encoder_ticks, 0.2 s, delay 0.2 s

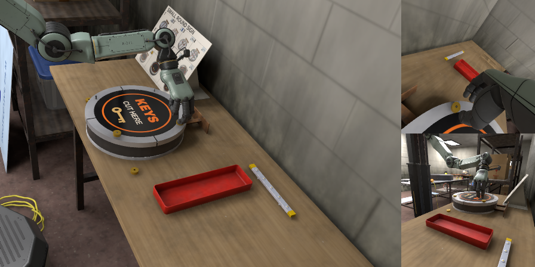R joints 20 42 56 -35 -87 72, 697 -342 129, 0 1 -100, -6 -100 -1, 34, tips 20 30 148, 31 83 150, 8 83 150, -13 48 79. Torso joints 708. Base. Camera -54 -1223 908, 57 57 -59, 78 -61 16
2274,2527,2689,1649,1054,2865,34,20,30,148,31,83,150,8,83,150,-13,48,79,708,0,0,2048

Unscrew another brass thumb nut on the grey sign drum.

2258,2598,2536,1633,1061,2996,34,20,30,148,31,83,149,8,83,150,-13,49,79,708,0,0,2048
